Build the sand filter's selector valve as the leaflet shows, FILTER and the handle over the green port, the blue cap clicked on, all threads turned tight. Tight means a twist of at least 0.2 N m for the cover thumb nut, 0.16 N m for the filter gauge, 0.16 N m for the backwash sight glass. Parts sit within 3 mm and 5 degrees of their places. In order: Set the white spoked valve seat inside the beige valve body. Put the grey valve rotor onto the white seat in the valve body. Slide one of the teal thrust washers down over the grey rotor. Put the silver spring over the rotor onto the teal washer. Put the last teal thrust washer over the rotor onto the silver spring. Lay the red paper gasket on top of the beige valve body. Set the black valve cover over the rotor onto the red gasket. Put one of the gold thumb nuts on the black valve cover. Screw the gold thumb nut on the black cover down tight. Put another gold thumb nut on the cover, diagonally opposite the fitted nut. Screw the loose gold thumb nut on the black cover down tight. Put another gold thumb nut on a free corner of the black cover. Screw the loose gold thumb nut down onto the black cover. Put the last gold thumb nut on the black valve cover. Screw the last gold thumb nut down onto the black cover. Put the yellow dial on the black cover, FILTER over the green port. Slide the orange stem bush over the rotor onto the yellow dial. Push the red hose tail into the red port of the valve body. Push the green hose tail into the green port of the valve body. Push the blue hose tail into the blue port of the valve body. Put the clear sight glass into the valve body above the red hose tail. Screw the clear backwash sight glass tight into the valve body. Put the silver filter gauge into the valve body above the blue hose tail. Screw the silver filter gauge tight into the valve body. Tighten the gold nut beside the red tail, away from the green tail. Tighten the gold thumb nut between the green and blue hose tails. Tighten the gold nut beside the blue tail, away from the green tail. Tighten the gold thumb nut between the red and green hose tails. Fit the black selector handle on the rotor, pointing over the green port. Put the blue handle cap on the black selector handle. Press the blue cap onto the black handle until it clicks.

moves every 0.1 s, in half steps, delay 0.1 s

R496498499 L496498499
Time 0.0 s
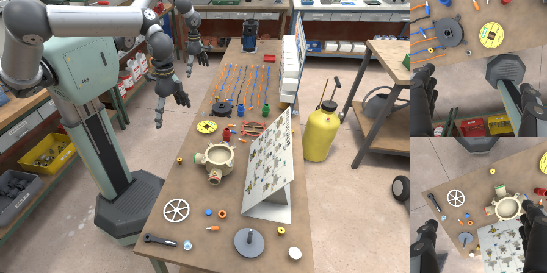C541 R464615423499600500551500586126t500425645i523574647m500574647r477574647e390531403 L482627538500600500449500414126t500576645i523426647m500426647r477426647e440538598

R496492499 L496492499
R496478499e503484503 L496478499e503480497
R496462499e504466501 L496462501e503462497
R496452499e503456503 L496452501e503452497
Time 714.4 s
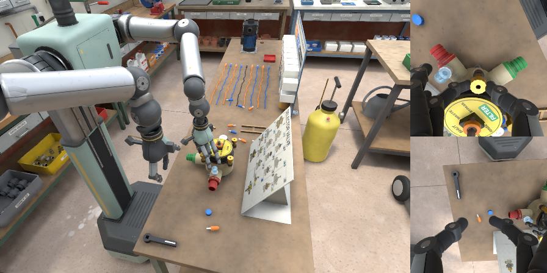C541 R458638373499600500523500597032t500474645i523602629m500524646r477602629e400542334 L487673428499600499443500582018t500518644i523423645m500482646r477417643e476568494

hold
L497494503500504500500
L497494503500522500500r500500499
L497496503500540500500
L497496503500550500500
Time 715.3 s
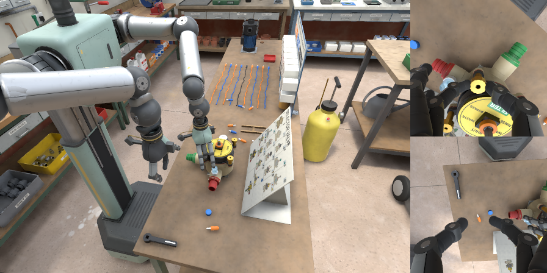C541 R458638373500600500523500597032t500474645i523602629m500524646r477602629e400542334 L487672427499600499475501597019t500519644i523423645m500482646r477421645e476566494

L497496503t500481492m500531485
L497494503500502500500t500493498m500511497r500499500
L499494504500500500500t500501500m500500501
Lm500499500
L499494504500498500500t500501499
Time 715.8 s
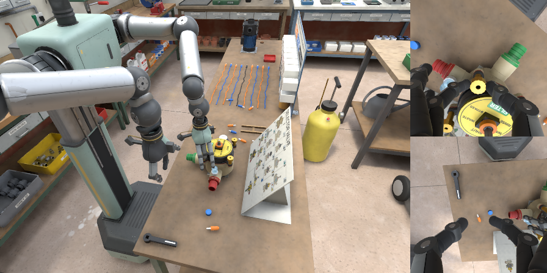C541 R458638373500600500523500597032t500474645i523602629m500524646r477602629e400542334 L487672427499600499474501597023t500520645i523423645m500480647r477421645e476566494

Lm500500499
Lt500503500m500499499
Lt500504500m500498499
Lm500497499
Lt500501500m500498500
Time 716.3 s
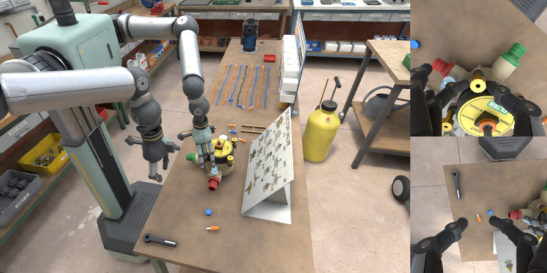C541 R458638374500600500523500597032t500474645i523602629m500524646r477602629e401542334 L487672428499600499474501596028t500523644i523423645m500477646r477421645e476565494

Lt500501500i500488494r500489494
Li500483491r500484490
Lt500502500i500482489r500482488
L498500501t500502501i500487491r500487491
Li500490492r500491493
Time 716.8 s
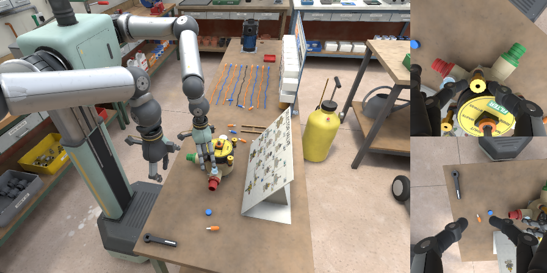C541 R458638374500600500523500597032t500474645i523602629m500524646r477602629e400542334 L487672428499600499474501596031t500525644i523408638m500476647r477408637e476565494

Lr500494495
Li500496496
Li500498498
R496508499500482500500t500498500m500502500 L499482504
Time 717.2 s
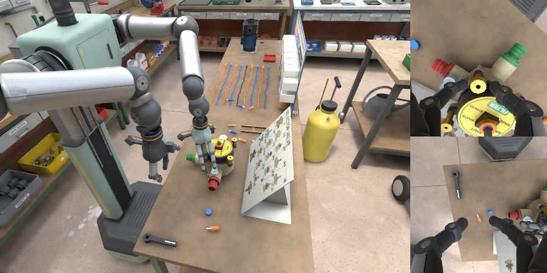C541 R458638374500600500523500597032t500474645i523602629m500524646r477602629e400542334 L487672427499600499474501597033t500526645i523399630m500476647r477399630e476565494

R492526492500450500500 L499454504i500499499e498468501
R488540484500428500500 L498432514
R484544483501422498500 L499422535500504500500
R484542483501422498500 L502430565500508500500
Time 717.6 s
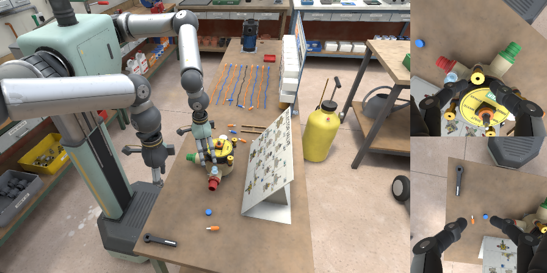C541 R457644371499600500491500600035t500473645i523602629m500526646r477602629e400544333 L487664428499600499474501597033t500526645i523398629m500476647r477398629e476559496

R487540486498422499500e497530489 L504448590500512500500
R487542486498420499500e497534489 L504464602500516500500
R488544484500420500500e493538488 L504476604500516500500
R486544482500420500500e492536490 L502480604502516501500
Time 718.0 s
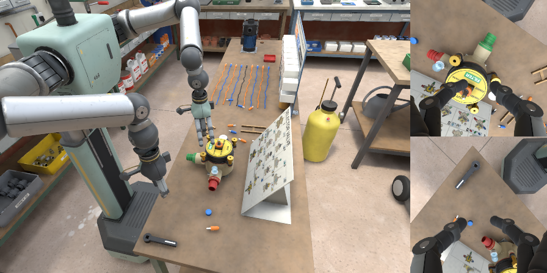C541 R454653367499600500437500578036t500472645i523602629m500526646r477602629e398551331 L488652445500600499483501598033t500526645i523398629m500476647r477398629e479550514

R486542482499420498500e488540489 L502478604502516501500
R486542482499420498500e492538492 L502478604502516501500
R486544484500420500500e492536492 L503478606502516501500
R488542484500422500500e493532494 L503480606502516501500
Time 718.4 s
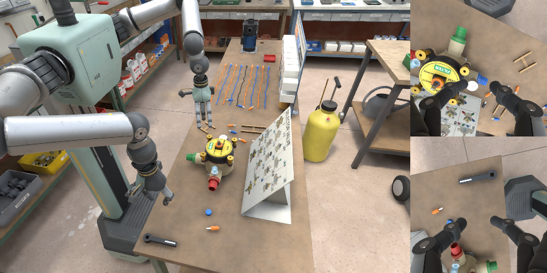C541 R451663363499600500404499529036t500472645i523602629m500526646r477602629e395559328 L489647468500600499495501600033t500526645i523398629m500476647r477398629e477545535

R488542484499420498500e493534496 L505480607502516501500
R488542482499420498500e493528496 L504478604500516500500
R488542482500420500500e491530494 L502478604500516500500
R486542482500420500500 L503480602502514501500
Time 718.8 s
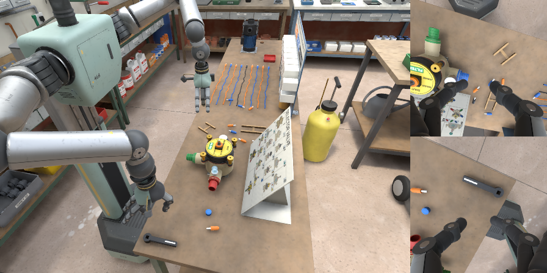C541 R449673359499600500404499471036t500472645i523602629m500526646r477602629e393566327 L490643490500600499507501600033t500526645i523398629m500476647r477398629e471542556

R486542484500422500500 L503482594502514501500
R488542484499420498500 L502484581502512501500
R488540484499420498500e496524499 L502486565502510501500e468496543
R488542484500428500500 L502490550502508501500
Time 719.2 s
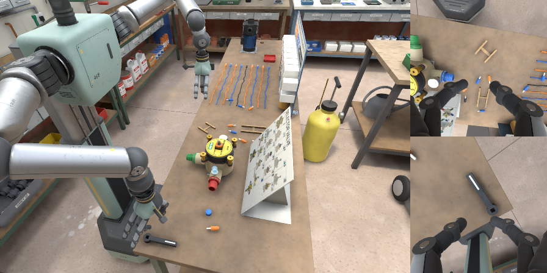C541 R446683355499600500438499422036t500472645i523602629m500526646r477602629e391570326 L491639510500600500518500598033t500526645i523398629m500476647r477398629e462542574

R489544485500442500500 L501490537500506500500
R493542488501462498500 L499494527
R495538495501482498500
R496528499 L499498504
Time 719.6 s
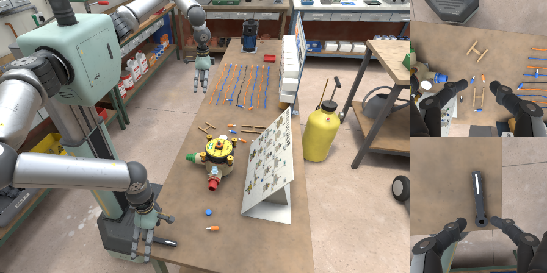C541 R444692352499600500476500403036t500472645i523602629m500526646r477602629e391575326 L492638519500600499522500598033t500526645i523398629m500476647r477398629e456543580

hold
R498502499
hold
hold
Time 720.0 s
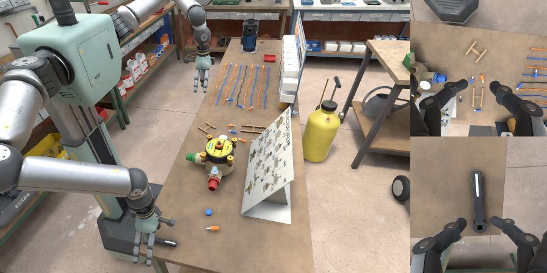C541 R444696351499600500478500402036t500472645i523602629m500526646r477602629e392576327 L492637519500600500522500598033t500526645i523398629m500476647r477398629e456543580

hold
R499516502500502500500
R499534502
R500540500500502500500
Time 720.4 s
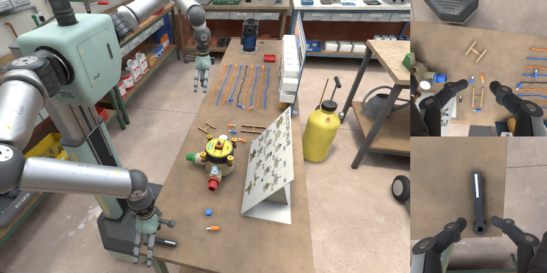C541 R444699352499600500478500403036t500472645i523602629m500526646r477602629e393577327 L492637519500600500522500598033t500526645i523398629m500476647r477398629e456543580

R500538500
R500528500500502500500
R499516502
hold
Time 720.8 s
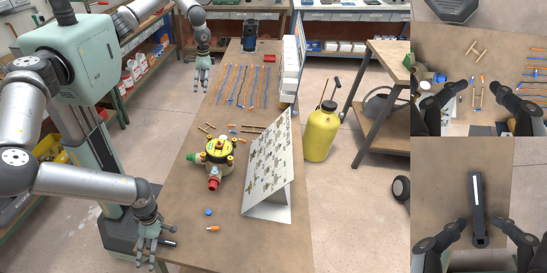C541 R444706351499600500476500403036t500472645i523602629m500526646r477602629e396581328 L492637519500600500522500598033t500526645i523398629m500476647r477398629e456543580

hold
Rt500501500m500499500
Rt500505500m500495500
R498500499t500508500m500492500
Rt500511500m500489500
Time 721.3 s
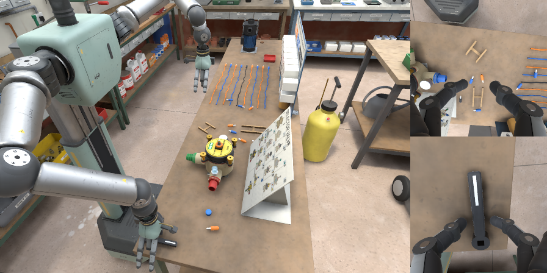C541 R444707351499600500476500403034t500473645i523602629m500525646r477602629e397581329 L492637519500600500522500598033t500526645i523398629m500476647r477398629e456543580

Rt500511500m500489500
Rt500503500m500495499
Rt500511496i500497503m500484493r500496504
Rt500519491i500495504m500471484r500494505
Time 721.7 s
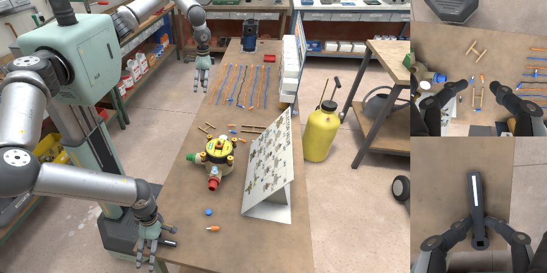C541 R444707351499600500476500403015t500482645i523602629m500515647r477602629e397581329 L492637519500600500522500598033t500526645i523398629m500476647r477398629e456543580

Rt500525487i500494505m500465479
Ri500494505r500494505
Ri500494505r500494505
Ri500493505r500493505
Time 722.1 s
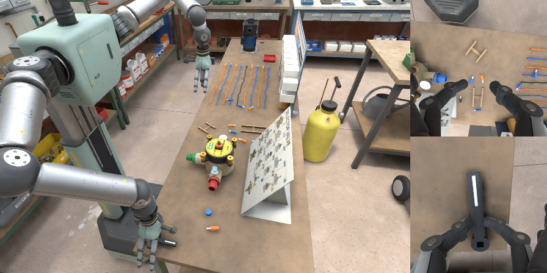C541 R444707351499600500476500403011t500484644i523597634m500513645r477597634e397581329 L492637519500600500522500598033t500526645i523398629m500476647r477398629e456543580

Rt500523489i500493505r500493505
Ri500493504
Ri500493504r500495503
Ri500493504r500497502
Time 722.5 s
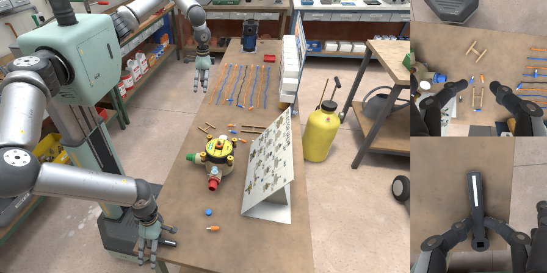C541 R444707351499600500476500403011t500484644i523589639m500513645r477589640e397581329 L492637519500600500522500598033t500526645i523398629m500476647r477398629e456543580

Ri500493504
Ri500494503r500498501
hold
hold
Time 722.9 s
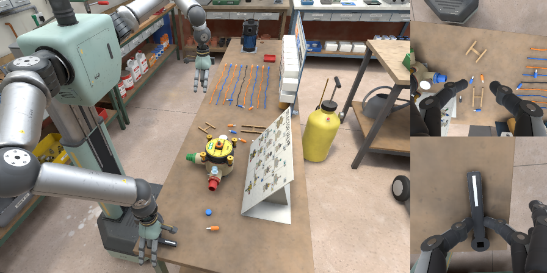C541 R444707351499600500476500403011t500484644i523581644m500513645r477586642e397581329 L492637519500600500522500598033t500526645i523398629m500476647r477398629e456543580

R499496502i500498501r500498501
R499486502
R498474501
R498458501
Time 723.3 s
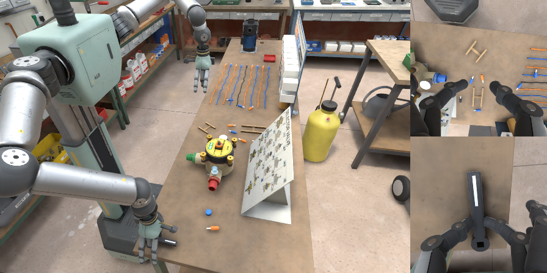C541 R444705351499600500476500403011t500484644i523578645m500513645r477584643e396581328 L492637519500600500522500598033t500526645i523398629m500476647r477398629e456543580

R496448499r500498501
R498444499
R498448501
R499466502
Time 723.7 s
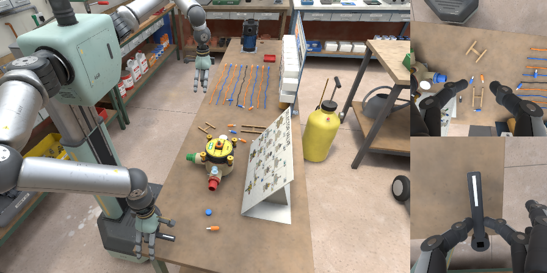C541 R444695351499600500476500403011t500484644i523578645m500513645r477582644e392577327 L492637519500600500522500598033t500526645i523398629m500476647r477398629e456543580

R498488501
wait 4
R498498499
hold
hold
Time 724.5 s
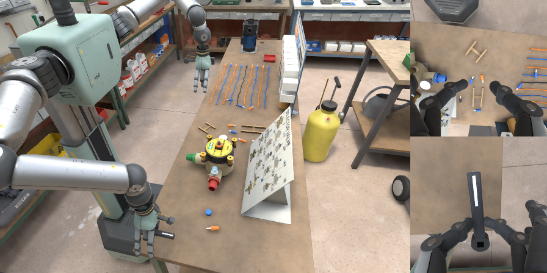C541 R444692351499600500476500403011t500484644i523578645m500513645r477582644e390575326 L492637519500600500522500598033t500526645i523398629m500476647r477398629e456543580

hold
R514486524498526499500e527494507
R528474551500552500500e543490511
R538466568499566502500
R539464572499572502500
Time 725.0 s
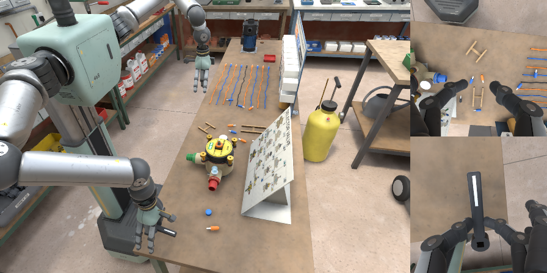C541 R447690356499600500459500409011t500484644i523578645m500513645r477582644e395574327 L492637519500600500522500598033t500526645i523398629m500476647r477398629e456543580

R541462575499576502500
R539464574499576502500
R541462575499576502500
R541462575500578500500
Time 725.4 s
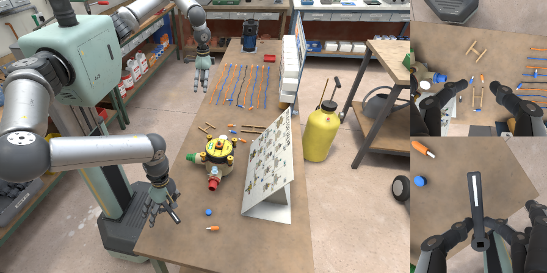C541 R456682372498600500417499444011t500484644i523578645m500513645r477582644e407574332 L492637519500600500522500598033t500526645i523398629m500476647r477398629e456543580

R541464573500578500500
R541464573499576502500
R541464575499576502500e570478549
R541464575499576502500e568464555
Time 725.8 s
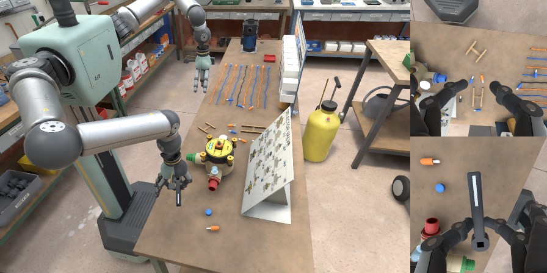C541 R466674388498600500400498497011t500484644i523578645m500513645r477582644e420574340 L492637519500600500522500598033t500526645i523398629m500476647r477398629e456543580

R542464571498576501500e566458563
R540464570498576501500e560456563
R539462572500576500500e553458565
R539462572500576500500e547464564
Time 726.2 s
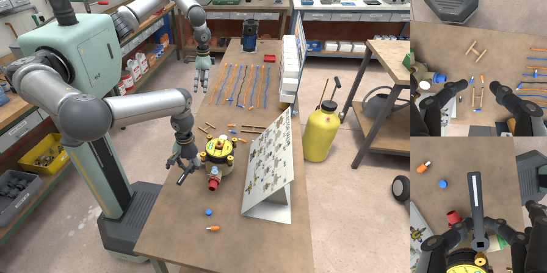C541 R475667404497600500414497552011t500484644i523578645m500513645r477582644e433565353 L492638519500600500522500598033t500526645i523398629m500476647r477398629e456543580

R540464570499576502500e546472570
R542464571498576501500e543474573
R541464573498576499500e539476574
R539466572498574499500e534474577
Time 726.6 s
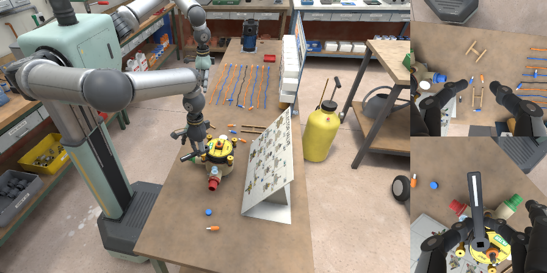C541 R484659420496600500456498590011t500484644i523578645m500513645r477582644e443558367 L492638519500600500522500598033t500526645i523398629m500476647r477398629e456543580

R540466570500576500500e530486574
R537472565499572502500e526488575
R531488556499554502500e522494568
R524504541498534499500
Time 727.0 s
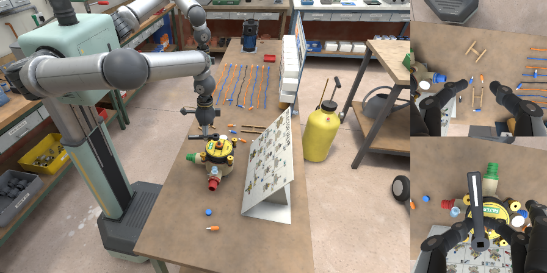C541 R493653436496600501509499600011t500484644i523578645m500513645r477582644e449553383 L492638520500600500522500598033t500526645i523398629m500476647r477398629e456543580

R511520521501516498500
R501526504
R497518497
hold
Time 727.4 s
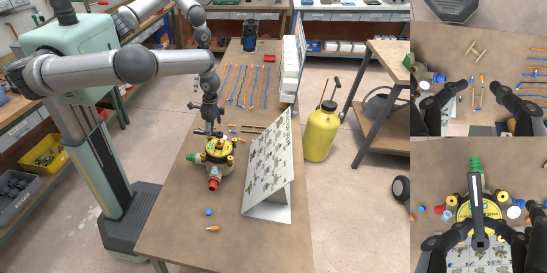C541 R497656442496600501525500597011t500484644i523578645m500513645r477582644e452556390 L492638520500600500522500598033t500526645i523398629m500476647r477398629e456542580

hold
R498498499
hold
R497500497
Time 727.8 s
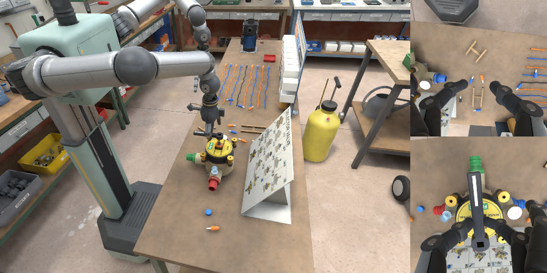C541 R497657442496600501525500597011t500484644i523578645m500513645r477582644e452557390 L492638520500600500522500598033t500526645i523398629m500476647r477398629e456542580

R495508497499500502500
R492514498
R494518500501500502500
R496518499
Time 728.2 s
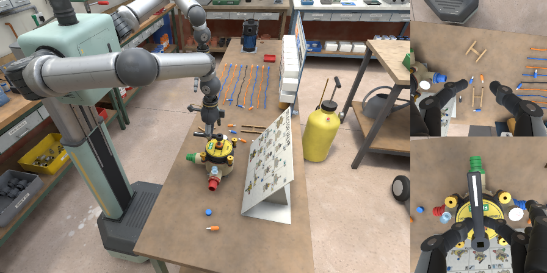C541 R496659442495600501525500597011t500484644i523578645m500513645r477582644e452558391 L492638519500600500522500598033t500526645i523398629m500476647r477398629e456542580

R499516498
R499512498
R496508499
R496506499
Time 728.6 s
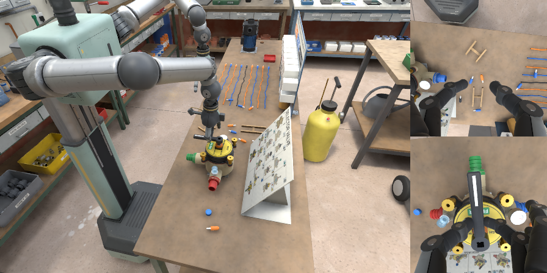C541 R496663442494600502525500597011t500484644i523578645m500513645r477582644e453560391 L492638520500600500522500598033t500526645i523398629m500476647r477398629e456542580

hold
R498500499
hold
hold
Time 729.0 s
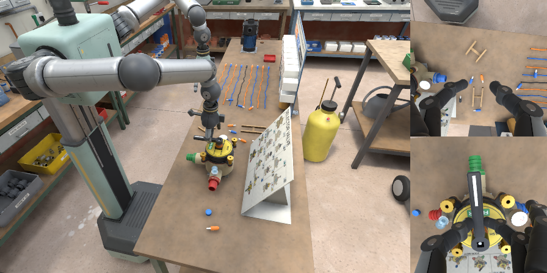C541 R496664442495600502525500597011t500484644i523578645m500513645r477582644e453561391 L492638520500600500522500598033t500526645i523398629m500476647r477398629e456542580

hold
hold
R497498497
R495498495
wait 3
